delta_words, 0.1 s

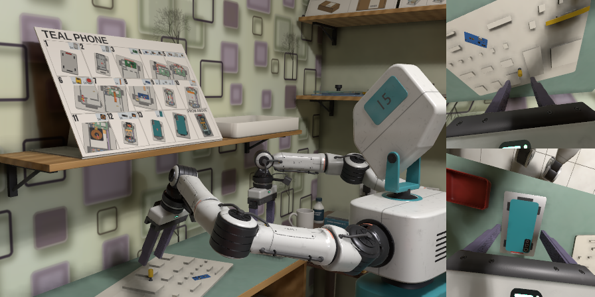R 136 493 1558, 0 100 0, -52 0 -85, 110. L -194 465 1267, -36 91 22, -52 0 -86, 55. Base. Camera 541, 0 13 99, 100 -1 0

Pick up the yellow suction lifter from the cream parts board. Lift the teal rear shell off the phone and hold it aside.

R down 15 near 1 ccw 1 close 20 L down 35 near 1 tipaway 0 close 31
